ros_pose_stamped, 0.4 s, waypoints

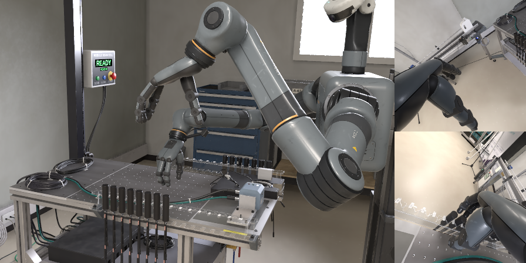R 590 -68 109, -4 -2 -100, 35 94 -3, 56, tips 17 10 123, 27 82 124, 6 83 125, -13 40 67. L 462 393 414, 0 0 -100, -100 0 0, 96, tips 17 13 122, 29 -106 123, 6 -107 125, -18 -107 121. Base. Camera 224 1211 570, 21 -95 -21, -97 -22 3
right_pose: {position: {x: 0.5901, y: -0.0683, z: 0.1095}, orientation: {x: -0.179, y: -0.984, z: 0.014, w: 0.017}}
right_gripper: {position: 0.0561}
right_thumb: {thumb_x: 0.0166, thumb_y: 0.0100, thumb_z: 0.1233}
right_index: {index_x: 0.0268, index_y: 0.0824, index_z: 0.1242}
right_middle: {middle_x: 0.0056, middle_y: 0.0828, middle_z: 0.1245}
right_ring: {ring_x: -0.0131, ring_y: 0.0399, ring_z: 0.0670}
left_pose: {position: {x: 0.4620, y: 0.3932, z: 0.4137}, orientation: {x: -0.707, y: 0.707, z: 0.000, w: 0.000}}
left_gripper: {position: 0.0960}
left_thumb: {thumb_x: 0.0168, thumb_y: 0.0126, thumb_z: 0.1220}
left_index: {index_x: 0.0291, index_y: -0.1060, index_z: 0.1235}
left_middle: {middle_x: 0.0056, middle_y: -0.1069, middle_z: 0.1246}
left_ring: {ring_x: -0.0180, ring_y: -0.1070, ring_z: 0.1210}
base: {forward: 0.0000, left: 0.0000, turn_left: 0.000}

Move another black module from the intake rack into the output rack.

right_pose: {position: {x: 0.5983, y: -0.0263, z: 0.0919}, orientation: {x: -0.063, y: -0.998, z: -0.001, w: -0.001}}
right_gripper: {position: 0.0557}
right_thumb: {thumb_x: 0.0167, thumb_y: 0.0120, thumb_z: 0.1233}
right_index: {index_x: 0.0268, index_y: 0.0810, index_z: 0.1242}
right_middle: {middle_x: 0.0056, middle_y: 0.0813, middle_z: 0.1245}
right_ring: {ring_x: -0.0133, ring_y: 0.0398, ring_z: 0.0662}
left_pose: {position: {x: 0.4618, y: 0.3929, z: 0.4138}, orientation: {x: -0.707, y: 0.707, z: 0.000, w: 0.000}}
base: {forward: -0.0001, left: 0.0000, turn_left: 0.000}
